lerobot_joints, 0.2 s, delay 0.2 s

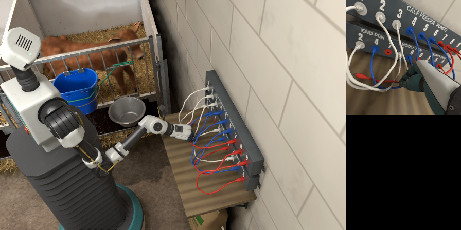R joints 7 4 102 -25 -62 54, 517 -322 78, 37 1 -93, 66 -71 26, 0, tips 12 43 125, 16 52 126, 6 44 69, -10 40 61, -21 40 56. Torso joints 427. Base. Camera -142 -1088 1350, 40 54 -74, 76 -64 -5
{"j1.pos": 6.5, "j2.pos": 4.4, "j3.pos": 101.9, "j4.pos": -24.7, "j5.pos": -62.0, "j6.pos": 54.5, "grip.pos": 0, "thumb_x.pos": 12.5, "thumb_y.pos": 43.0, "thumb_z.pos": 125.3, "index_x.pos": 16.5, "index_y.pos": 51.8, "index_z.pos": 125.7, "middle_x.pos": 6.4, "middle_y.pos": 43.8, "middle_z.pos": 69.1, "ring_x.pos": -9.7, "ring_y.pos": 40.1, "ring_z.pos": 61.2, "little_x.pos": -20.7, "little_y.pos": 39.6, "little_z.pos": 55.7, "t1.pos": 426.8, "forward.pos": 0.0, "left.pos": 0.0, "turn_left.pos": 0.0}

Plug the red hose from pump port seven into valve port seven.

{"j1.pos": 6.2, "j2.pos": 7.0, "j3.pos": 108.8, "j4.pos": -21.3, "j5.pos": -68.3, "j6.pos": 52.4, "grip.pos": 0, "thumb_x.pos": 15.7, "thumb_y.pos": 58.0, "thumb_z.pos": 120.8, "index_x.pos": 18.6, "index_y.pos": 37.6, "index_z.pos": 120.9, "middle_x.pos": 6.4, "middle_y.pos": 44.0, "middle_z.pos": 64.4, "ring_x.pos": -9.7, "ring_y.pos": 41.0, "ring_z.pos": 57.3, "little_x.pos": -20.8, "little_y.pos": 39.9, "little_z.pos": 53.0, "t1.pos": 426.8, "forward.pos": 0.1, "left.pos": -0.1, "turn_left.pos": 0.0}
